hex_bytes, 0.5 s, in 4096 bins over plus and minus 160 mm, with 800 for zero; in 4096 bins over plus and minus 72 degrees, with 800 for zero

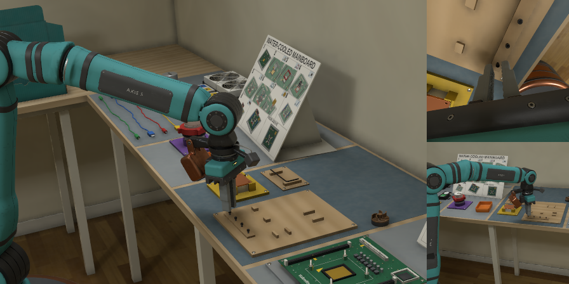R -24 730 1506, 0 100 0, -51 0 -86, 14. Camera 763, -3 35 93, 100 8 0

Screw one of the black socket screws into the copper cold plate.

7FE7FE889800800800E08
